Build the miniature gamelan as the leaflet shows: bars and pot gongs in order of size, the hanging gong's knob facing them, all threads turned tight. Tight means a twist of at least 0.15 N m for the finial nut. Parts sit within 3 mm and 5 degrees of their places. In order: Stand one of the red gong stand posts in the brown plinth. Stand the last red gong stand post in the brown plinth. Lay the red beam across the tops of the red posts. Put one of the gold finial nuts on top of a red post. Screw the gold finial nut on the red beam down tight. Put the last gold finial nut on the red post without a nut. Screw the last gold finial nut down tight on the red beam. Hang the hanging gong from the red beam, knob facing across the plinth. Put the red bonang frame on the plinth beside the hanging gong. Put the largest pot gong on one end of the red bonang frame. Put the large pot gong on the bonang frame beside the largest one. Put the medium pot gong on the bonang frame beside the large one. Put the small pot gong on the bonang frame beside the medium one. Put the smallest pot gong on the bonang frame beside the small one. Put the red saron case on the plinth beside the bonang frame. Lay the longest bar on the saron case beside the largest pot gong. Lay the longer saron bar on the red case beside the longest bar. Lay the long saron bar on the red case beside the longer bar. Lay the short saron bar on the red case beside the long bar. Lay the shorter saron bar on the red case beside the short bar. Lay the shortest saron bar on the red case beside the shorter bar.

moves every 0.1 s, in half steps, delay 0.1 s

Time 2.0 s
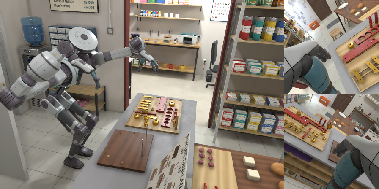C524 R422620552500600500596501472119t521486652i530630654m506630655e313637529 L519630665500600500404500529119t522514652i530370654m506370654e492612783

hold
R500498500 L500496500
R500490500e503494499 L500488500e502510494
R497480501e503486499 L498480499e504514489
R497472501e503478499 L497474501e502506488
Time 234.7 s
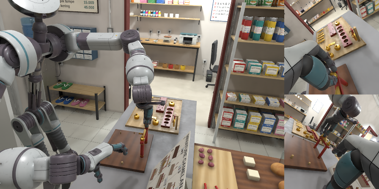C524 R476656415532588535559452565119t521486652i530630654m506630654e339637397 L515649490500600500488500401009t522457653i533429655m509427655e489553564

Lt500497499i500501499m500503498
Lt500493497i499503498m500505497
L500500500t501489496i499505498m500507497
Lt501486495i499506498m499509496
L500500500500502500500t501488497i499504499m499508497
L500506500500514500500
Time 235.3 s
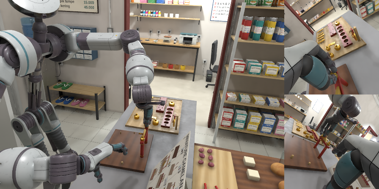C524 R476656415532588535559452565119t521486652i530630654m506630654e339637397 L515649490500600500488500401005t522454652i533431653m509427655e489553564

L500514500500532500500t501489496m500509496
L499514502499560502500t501488496i499504499m500510496
L499512502499588502500t500487495i499505498e505464543
L499512502498604499500t500485495i499506498m500510496e509470566
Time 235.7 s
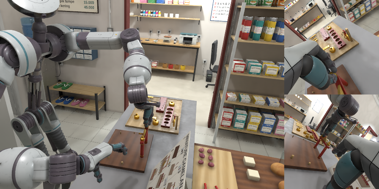C524 R475656415532588535559452565119t521486652i530630654m506630654e339637397 L514649490499600501456500410004t523453652i533432653m508427654e489548569

L499512502498606499500e511490588
L499510502497606501500i499505498e510490596
L501510503497606501500t500486495e505480598
L501512503497606501500e501480603
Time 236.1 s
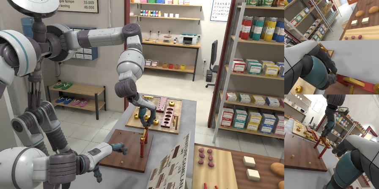C524 R475656415533588535559452565119t521486652i530630654m506630654e339637397 L514650491500600501409500458003t523453652i533432653m509428654e491545582

L501512503499608504500e496484606
L501512503499608504500e492488604
L500512504497604503500e490490588
L500512504497592503500e489484562
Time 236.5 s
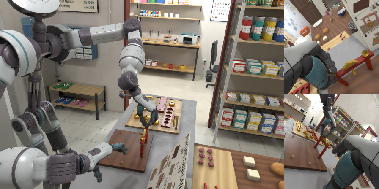C524 R475656415533588535559452565119t521486652i530630654m506630654e339638397 L514650491500600501407499536004t523454652i533432653m509428654e490540602

L499512502499580502500e491474529
L499512502499572502500e490458498
L499512502499554504500e491452479
L499512502499536504500
